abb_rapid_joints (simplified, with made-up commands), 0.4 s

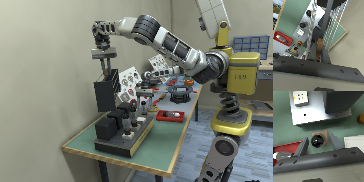R joints 68 8 -77 71 -94 72 132, 461 93 84, -12 46 -88, 97 26 0, 65. L joints -37 139 39 73 128 -93 141, 481 351 373, 0 1 -100, 81 59 0, 14. Torso joints 464. Base. Camera -163 972 556, 58 -76 -31, -81 -58 -9
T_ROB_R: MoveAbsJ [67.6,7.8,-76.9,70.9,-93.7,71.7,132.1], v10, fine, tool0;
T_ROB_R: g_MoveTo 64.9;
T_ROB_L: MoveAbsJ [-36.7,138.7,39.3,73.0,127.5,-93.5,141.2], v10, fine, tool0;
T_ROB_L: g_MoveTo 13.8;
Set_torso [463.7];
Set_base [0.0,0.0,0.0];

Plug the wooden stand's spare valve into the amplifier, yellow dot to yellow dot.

T_ROB_R: MoveAbsJ [67.6,7.9,-77.0,71.3,-94.0,71.4,132.7], v10, fine, tool0;
T_ROB_R: g_MoveTo 24.9;
T_ROB_L: MoveAbsJ [-36.6,138.7,39.4,73.0,127.6,-93.6,141.2], v10, fine, tool0;
T_ROB_L: g_MoveTo 0.0;
Set_base [-0.2,0.0,0.0];
